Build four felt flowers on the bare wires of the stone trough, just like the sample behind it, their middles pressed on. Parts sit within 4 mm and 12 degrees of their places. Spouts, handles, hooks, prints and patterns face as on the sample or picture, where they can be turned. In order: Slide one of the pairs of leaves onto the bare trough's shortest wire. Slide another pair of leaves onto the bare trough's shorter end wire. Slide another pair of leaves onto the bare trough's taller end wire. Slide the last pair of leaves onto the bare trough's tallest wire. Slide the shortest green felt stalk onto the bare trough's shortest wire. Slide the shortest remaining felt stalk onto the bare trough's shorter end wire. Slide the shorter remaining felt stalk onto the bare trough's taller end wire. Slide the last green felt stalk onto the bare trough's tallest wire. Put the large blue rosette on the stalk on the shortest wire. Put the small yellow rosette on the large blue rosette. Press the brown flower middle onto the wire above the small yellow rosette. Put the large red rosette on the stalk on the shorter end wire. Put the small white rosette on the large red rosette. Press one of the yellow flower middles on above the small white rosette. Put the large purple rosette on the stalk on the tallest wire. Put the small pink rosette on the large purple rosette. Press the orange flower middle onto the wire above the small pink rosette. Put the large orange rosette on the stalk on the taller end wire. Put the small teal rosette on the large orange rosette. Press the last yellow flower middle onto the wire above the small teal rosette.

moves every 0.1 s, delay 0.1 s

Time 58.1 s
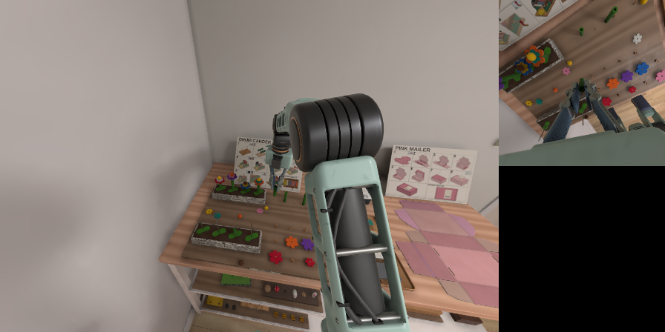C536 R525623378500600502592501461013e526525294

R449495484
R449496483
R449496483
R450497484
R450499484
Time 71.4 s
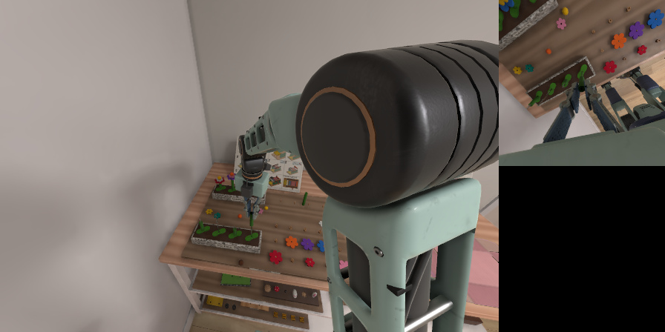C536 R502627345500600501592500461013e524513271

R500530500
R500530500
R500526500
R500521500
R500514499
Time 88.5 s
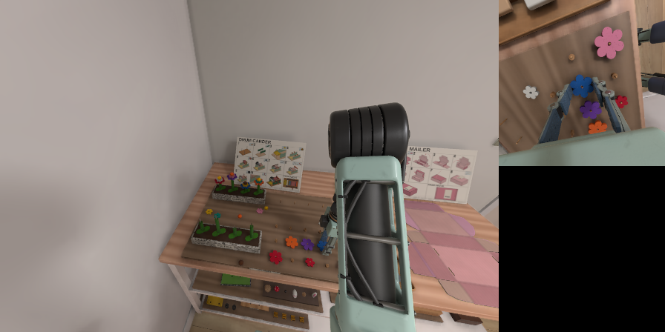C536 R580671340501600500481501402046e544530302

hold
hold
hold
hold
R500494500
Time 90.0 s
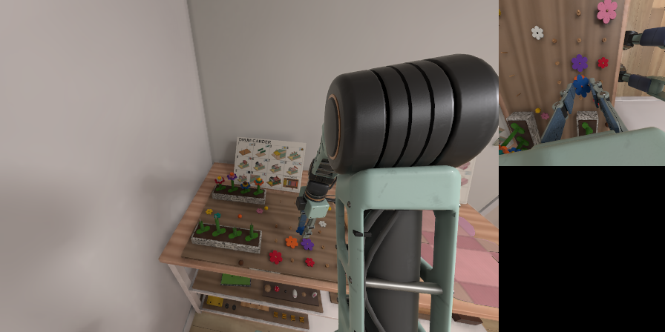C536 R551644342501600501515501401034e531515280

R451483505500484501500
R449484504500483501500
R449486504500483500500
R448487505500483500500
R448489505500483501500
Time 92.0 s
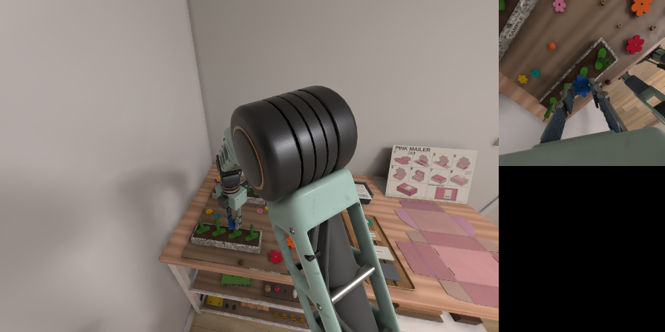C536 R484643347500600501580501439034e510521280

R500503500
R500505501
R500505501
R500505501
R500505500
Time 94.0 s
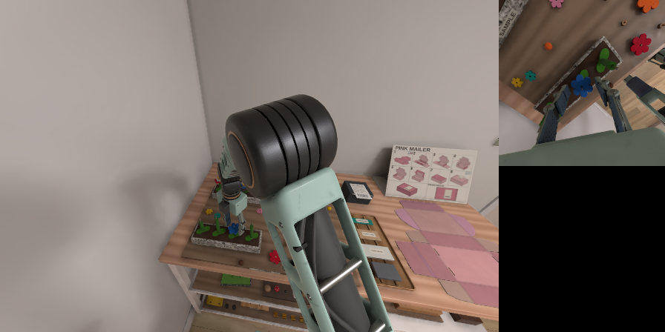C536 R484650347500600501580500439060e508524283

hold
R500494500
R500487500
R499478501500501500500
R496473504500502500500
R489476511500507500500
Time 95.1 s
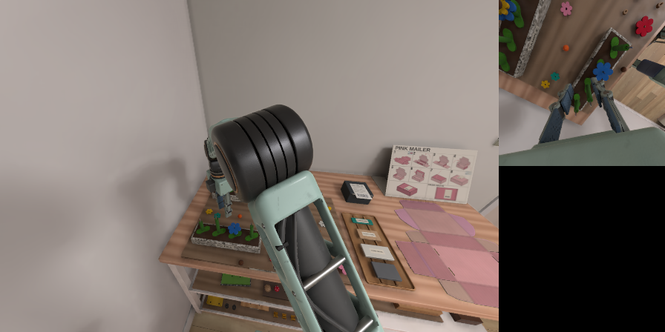C536 R472637360500600500561500421044e504527285

R472512531501518500500
R472515531501518500500
R471519530501518501500
R472525531501518501500
R473531530501516501500
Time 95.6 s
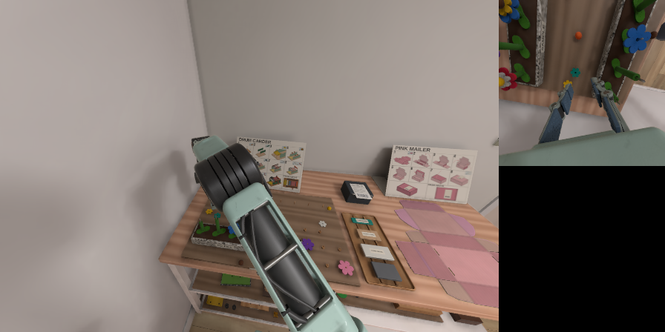C536 R456645376500600500530500405044e492546298

R476535527501514500500
R483536520501511500500
R490533512501507501500
R495524506
R498516502
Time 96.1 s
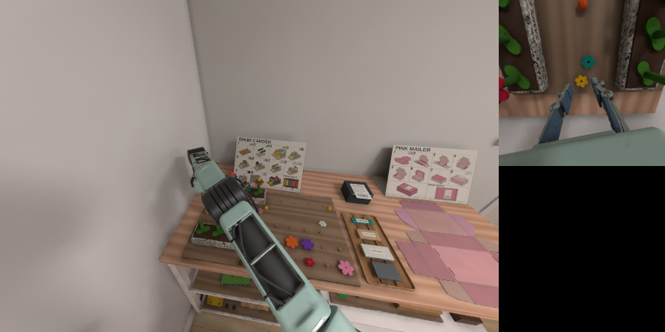C536 R446663386501600500510500401044e488574310

R499508501
R500504500
hold
hold
R500500500
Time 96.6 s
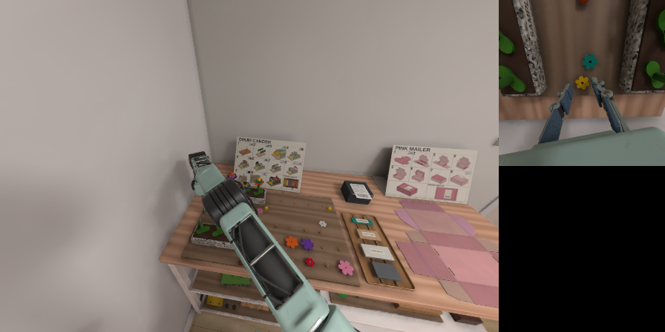C536 R446666386500600500510500401044e487577311

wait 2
R500503500
R500507499
R500511499
R500513499500499500500
R500511500
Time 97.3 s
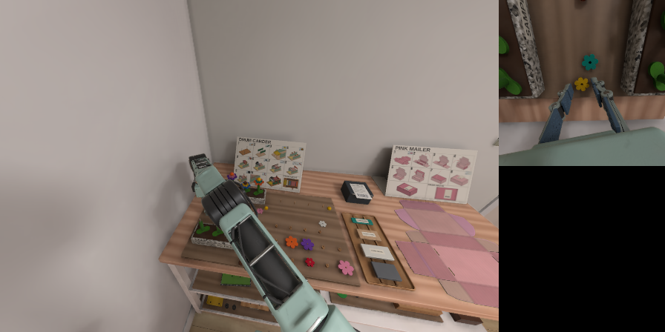C536 R446670386500600500510500401044e487578311

R500506500
R500502500
R500501500
R500501500500500500475
hold
hold
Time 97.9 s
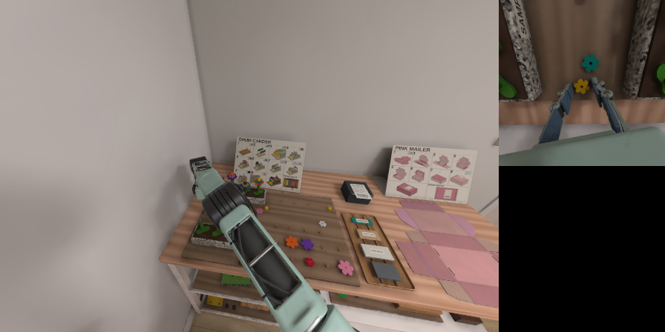C536 R446672386500600501511501401044e487579311

hold
R500500500
hold
hold
hold
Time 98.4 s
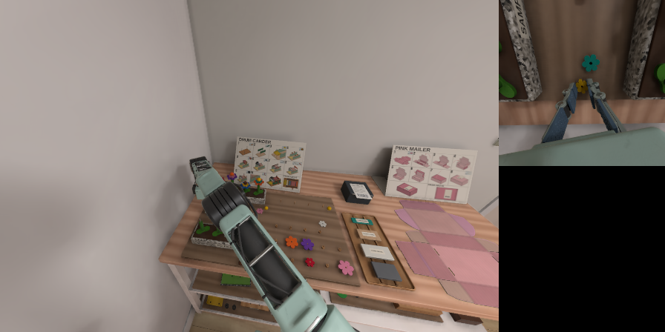C536 R446672386500600500511500401023e487580311

hold
R501494499
R503486497500498500500
R509476490501494500500
R517470481500490500500
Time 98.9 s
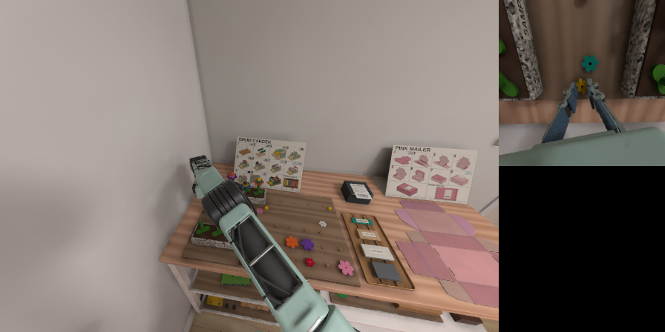C536 R447670385500600501512501401022e487576310

R525466473500485500500
R529468469500482500500
R530471467499482499500
R531473466499481499500e517454474
R532476466499481499500e519458474
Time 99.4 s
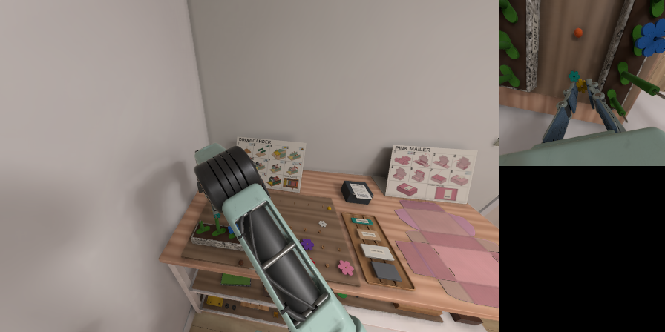C536 R460653372499600502539502408022e493546298

R531478466499481499500e522463475
R531480466498481499500
R531482468498482499500
R527488472499484499500
R522494477499487499500
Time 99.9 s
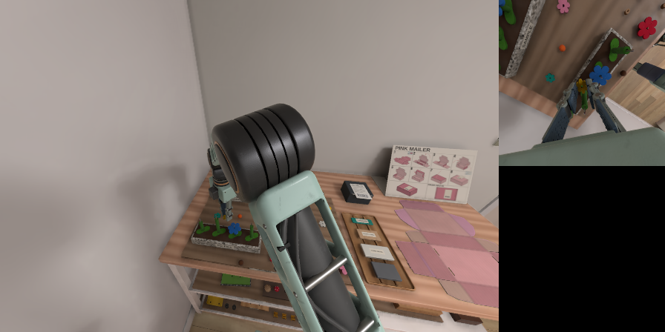C536 R477641354499600501569501427022e506525284

R514502485499491500500
R507507493499496500500
R502508498
R500505500
R500502500
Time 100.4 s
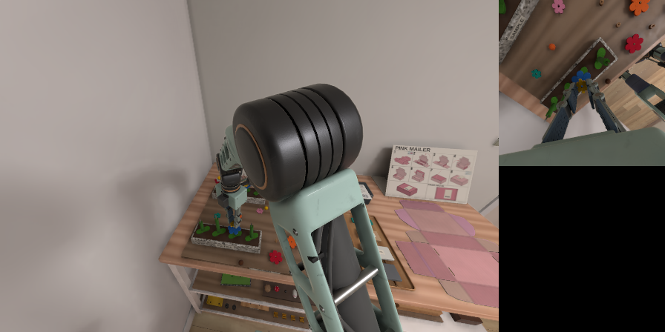C536 R484642347499600501578501438022e511521280

hold
hold
R500501500
R500504499
R500505499
R500505500
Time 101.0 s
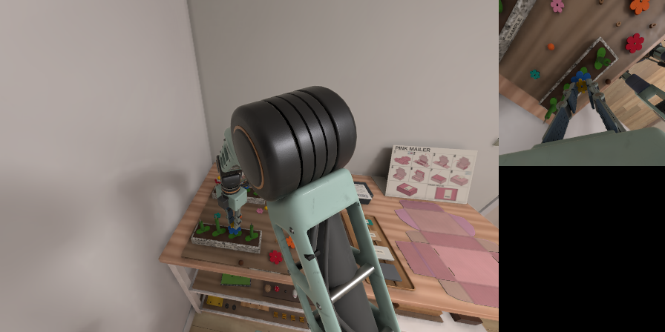C536 R484643347500600501578501438022e510521280

R500505500
R500505500
R500505500
R500505500
R500505500
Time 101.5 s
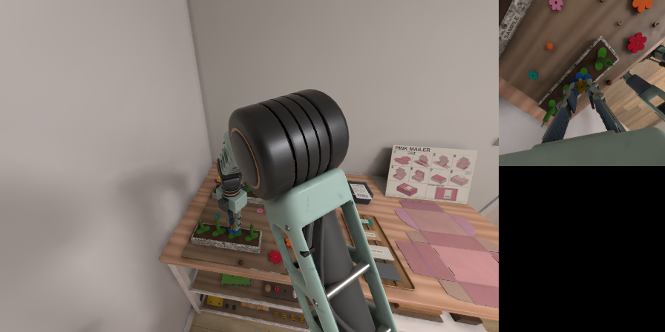C536 R484646347500600501578501438022e509522281

R500505500
R500504500500500500520
hold
R500501500
hold
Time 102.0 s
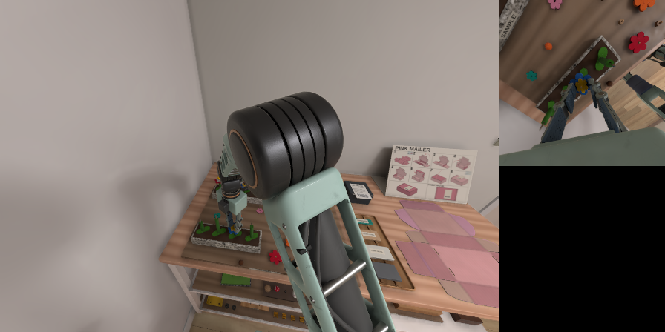C536 R484648347500600501578501438037e509523282

hold
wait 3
R500494500
R500488500
R501484499500499500500
R502485494500498500490
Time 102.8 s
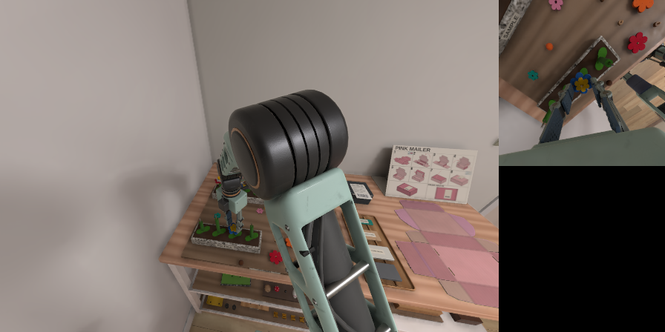C536 R484646347499600501578501438042e510522281

R505489483500494500500
R509496471500490499500
R511508463500488500500
R512520460500487500500
R510530466500489500500
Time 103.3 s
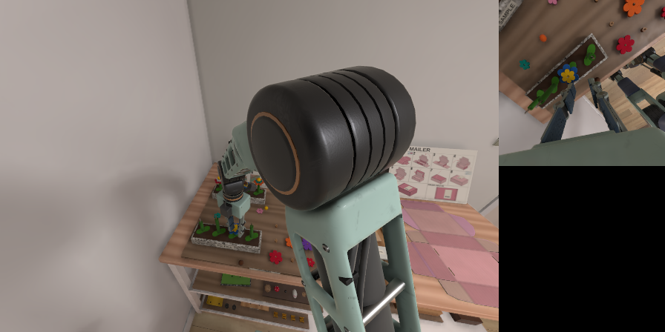C536 R487642336499600501586501449032e515516273

R507537474499492500500
R505538483499495499500
R503532492500497500500
R501523497
R501515499
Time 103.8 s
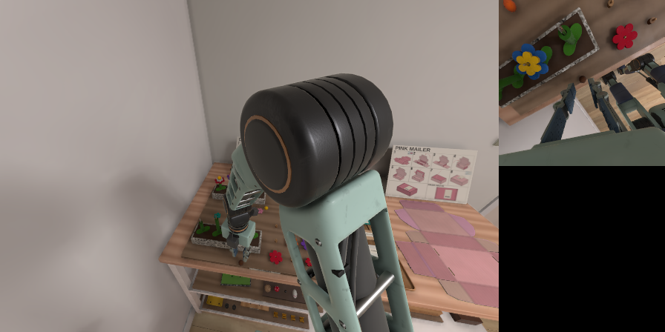C536 R491661323500600501592501461032e513518277

R500508500
R500504500
hold
hold
hold
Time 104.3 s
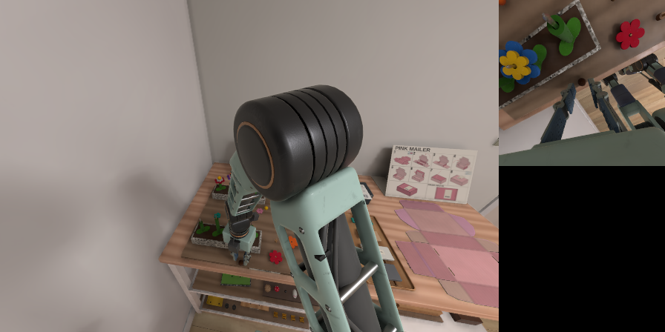C536 R491665323499600501592501461032e511520280

R500503500
R500508500
R500512500
R500514500
R500512500
R500508500
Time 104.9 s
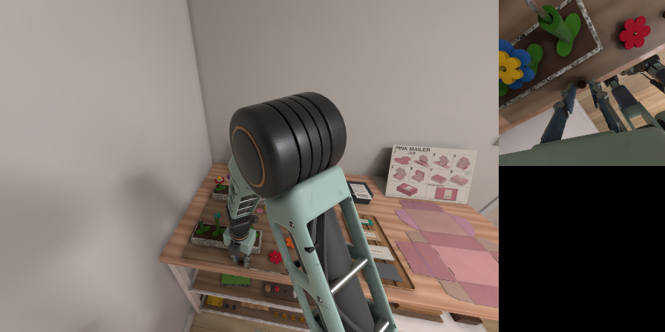C536 R491670323499600501592501461032e509523283

R500504500
hold
hold
R500500500500500499480
hold
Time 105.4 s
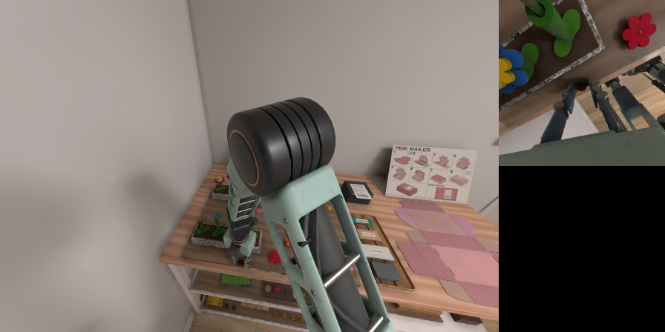C536 R491672323499600501592501461032e509524285

hold
hold
hold
hold
R500500500500500500492
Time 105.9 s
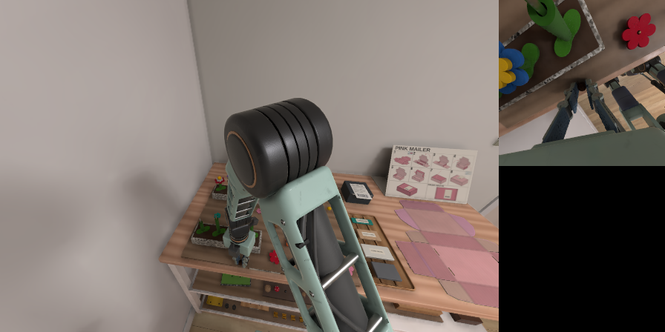C536 R491672323500600501592500461019e508524284

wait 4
R500494500
R500488500
R499477502
R498468505
R496460512
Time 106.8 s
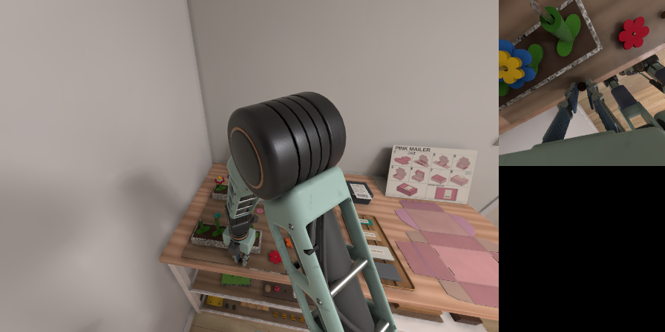C536 R491667323500600501592501461019e510521281

R495457518
R493459525
R491463529
R490470532
R491478532
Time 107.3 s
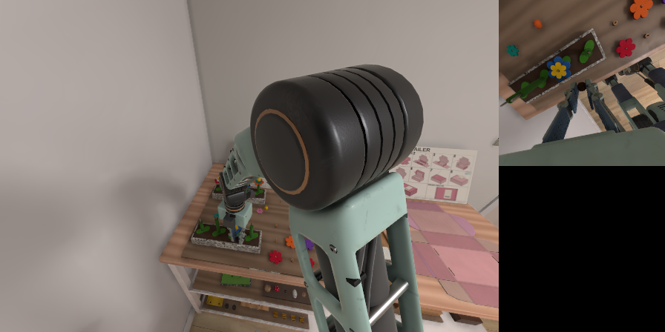C536 R488645334500600501592500461019e516516274

R492490528
R493499522
R496506513
R499508505
R500507501
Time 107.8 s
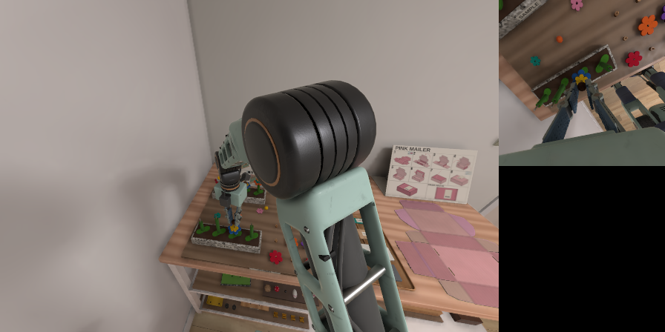C536 R484640347501600501592500461019e513520280

R500505500
hold
hold
hold
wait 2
R500502499
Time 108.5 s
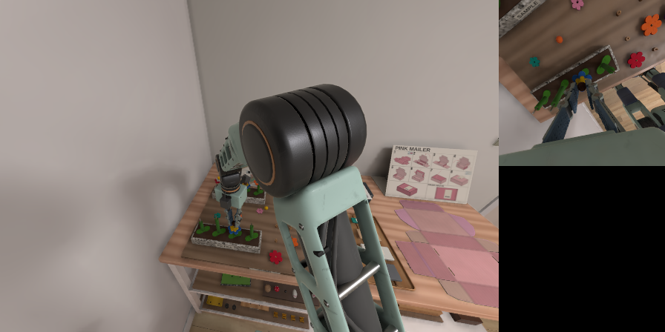C536 R484642347500600501592500461019e512520281

R500504499
R500506499
R500506500
R500505500
R500504500
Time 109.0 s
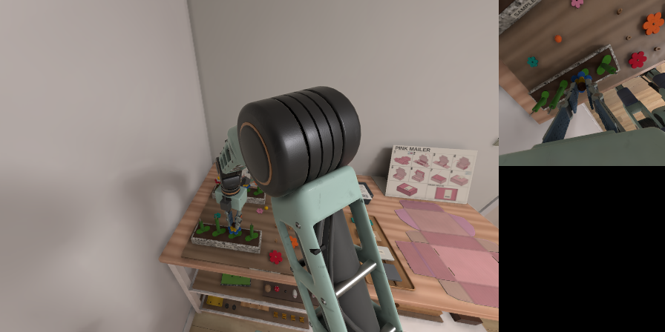C536 R484645347500600501592500461019e512521282

R500503500
hold
hold
hold
R500502500
R500505500
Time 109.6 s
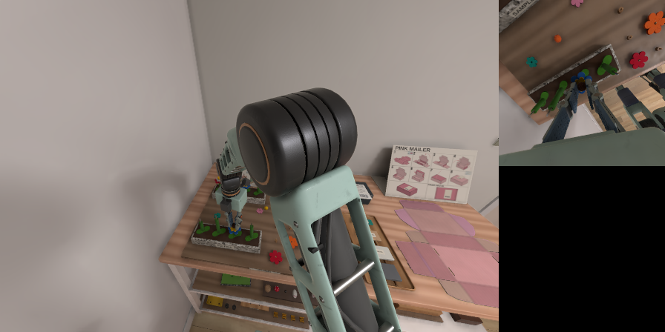C536 R484646347500600501592500461019e511522282

R500506500
R500506500
R500506500
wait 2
R500504500
R500502500
R500500500
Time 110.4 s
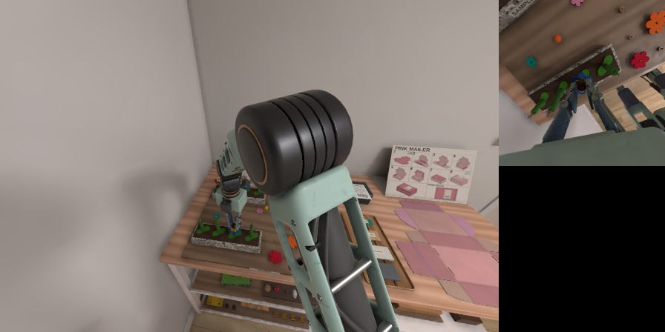C536 R484647347500600501592500461019e511522283

R500499500
hold
hold
R500498500500500500511
hold
hold
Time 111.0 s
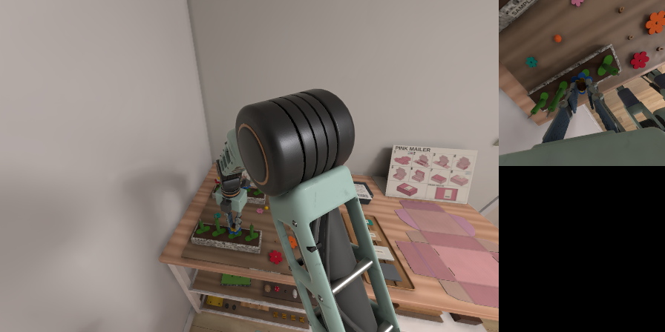C536 R484646347500600501592500461023e511522282

hold
hold
hold
R500495500
R501487500
R503475498500499500500
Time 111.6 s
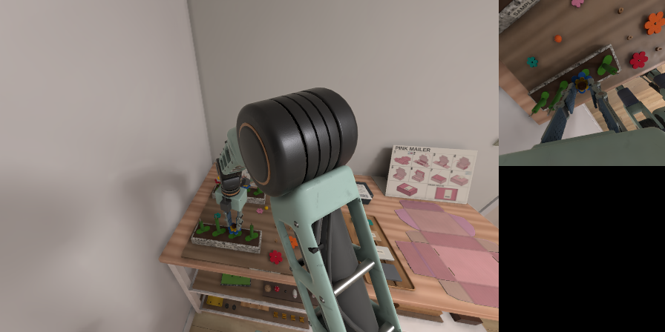C536 R484644347500600501592500461030e512521282

R507467496500498500500
R517469492500495500500
R528478487499492500532
R538490483499488500500
R544502480500486500500
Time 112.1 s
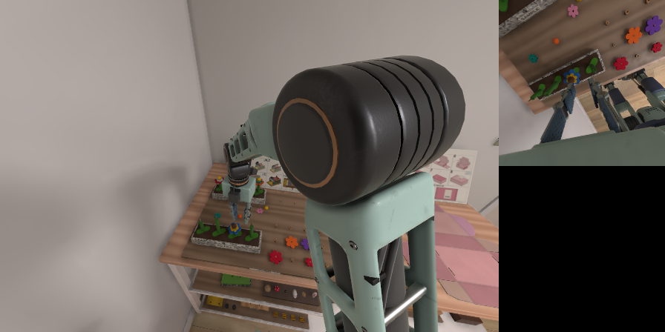C536 R493630343500600501595501470038e520515273

R546514479500486500500
R545522480499487500500
R540528482499488500500
R537534484500488499500
R530538486500490499500e499506516
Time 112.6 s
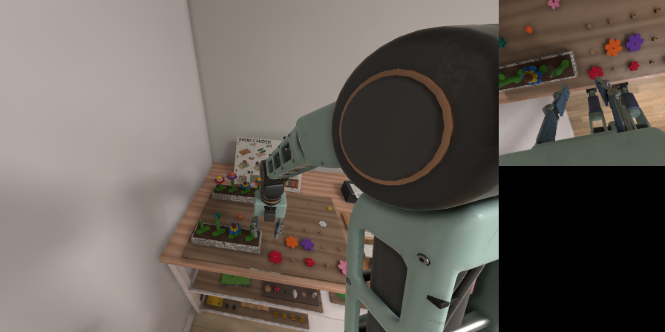C536 R517641333499600501600501495062e530511268

R524541489500493499500
R515540493500495499500
R508534496
R503524498
R501516499500500500500
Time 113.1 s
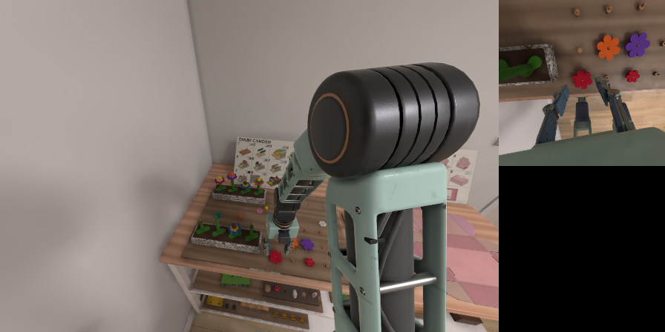C536 R527661328500600501600500505062e529516280

R500509500
R499504501
hold
hold
hold
R500506500
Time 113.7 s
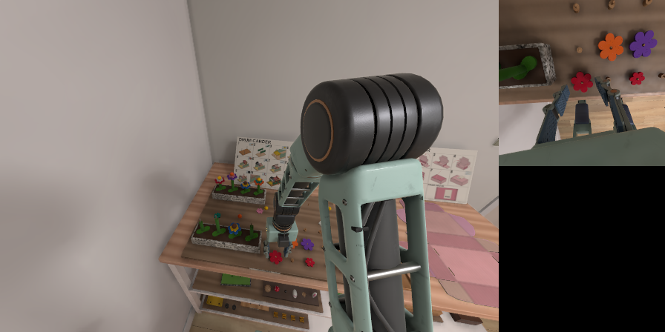C536 R527665329500600501600500505062e528518284

R500512501
R500514501
R501512500
hold
R500502500
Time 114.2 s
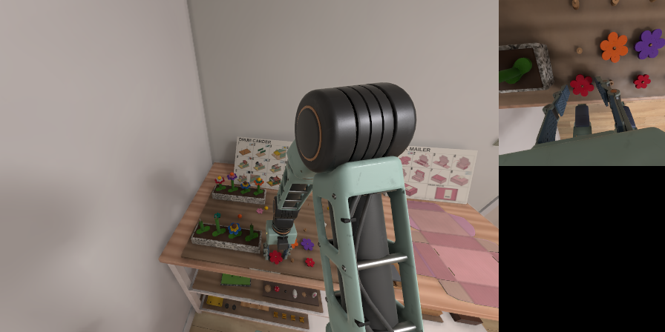C536 R527670329500600501600500505062e528521289

hold
R500500500500500500469
hold
hold
hold
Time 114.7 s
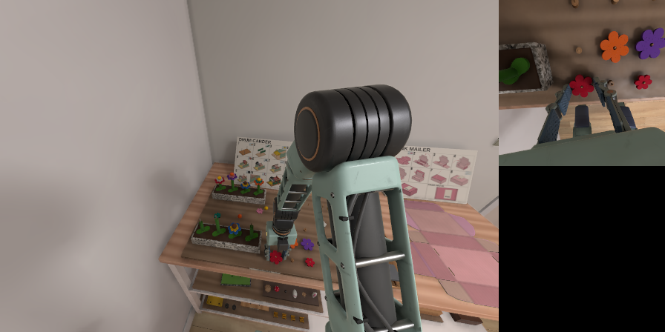C536 R527671329500600501600500505050e528521290

hold
hold
hold
hold
hold
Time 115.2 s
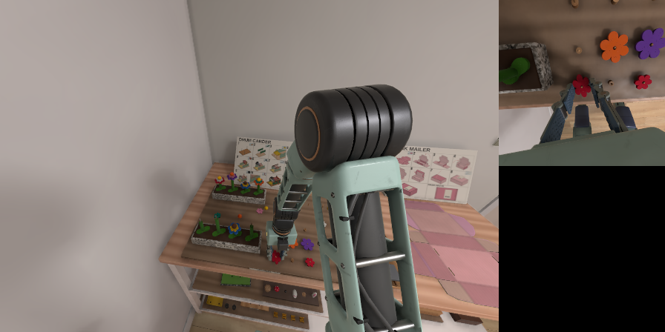C536 R527671329500600501600500505035e528521290

hold
R500495500
R500487500
R498474500
R496464501500499500500
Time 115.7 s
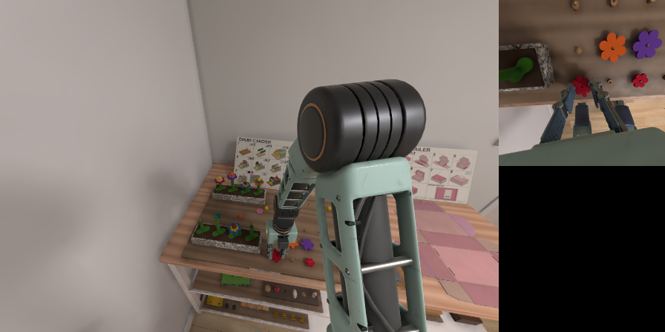C536 R527666329500600501600500505034e528520287

R490456503
R484454505500498500500
R477455508500497500500
R470458510499496500500
R464464512499495500500
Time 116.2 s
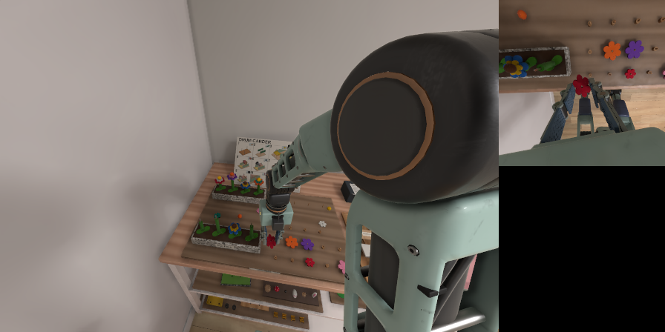C536 R518643331499600502600501509034e530511269

R460470513500495500500
R456474514500495500500
R454479514500495500500
R452484516500494500500
R451488516500494501500
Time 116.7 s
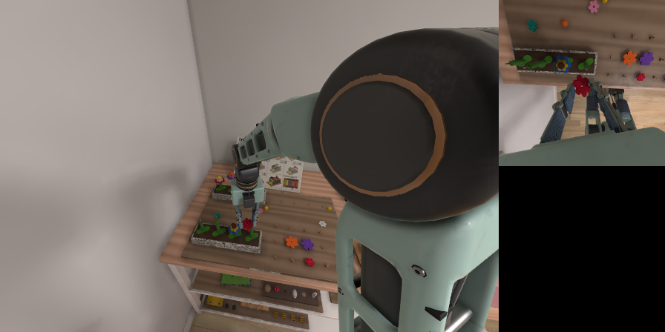C536 R495628338500600501598500519034e526511268

R450492516500494501500e477511516
R450496515500494501500
R450500515500493501500
R450504516500493501500
R452510516501494501500
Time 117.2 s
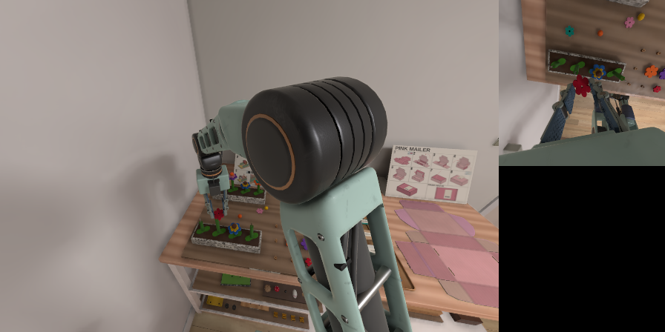C536 R468625346500600500595500530034e514518277

R455516514501495501500
R465521511501496501500
R477523508501497501500
R488521504
R495516501
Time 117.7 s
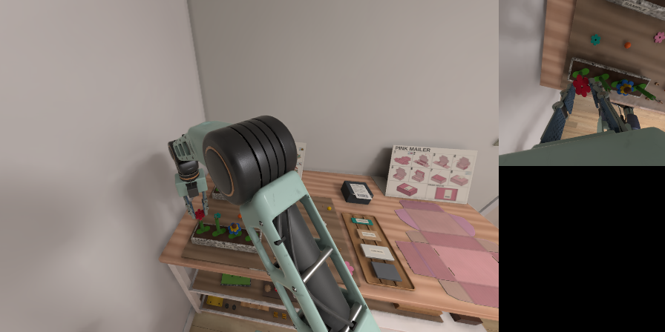C536 R449635351499600500593501538034e501530287

R499509500500500500500
R500505500
hold
hold
hold
hold
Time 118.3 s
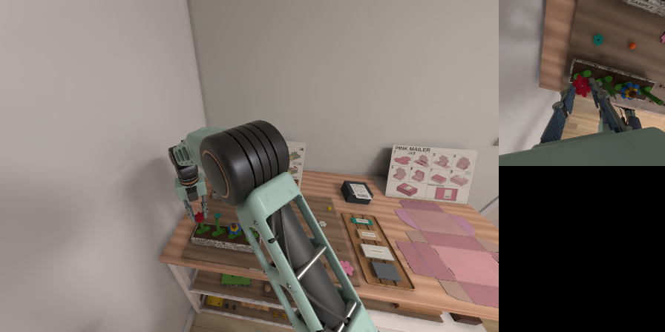C536 R448639352499600500592501538034e499532289

hold
R500502501
R500505501
R500506501
R500506500
R500506499
R500506499
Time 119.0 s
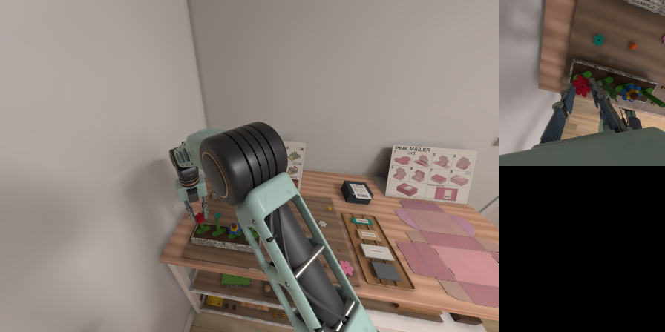C536 R448641352499600500592501538034e499533290

R500506500
R500505500
R500505500
R500505500
R500506500
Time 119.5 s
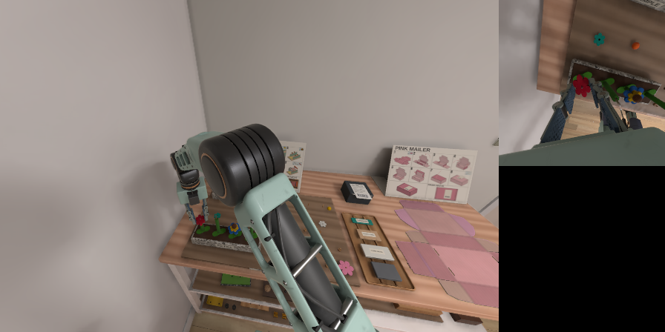C536 R448644352499600500592501538034e498534290

R500505500500500500526
R500503500
hold
hold
hold
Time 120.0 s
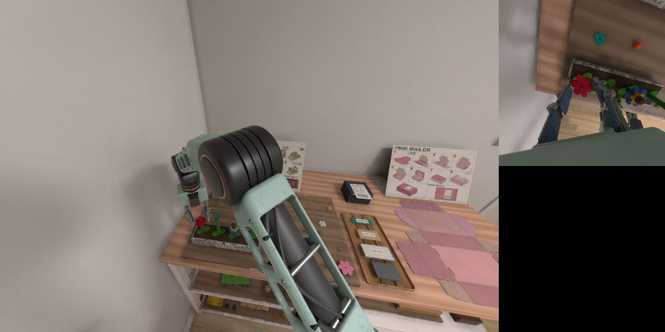C536 R448646352499600500592501538057e498535291

hold
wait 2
R500494500
R500486500
R502474500
R507467501
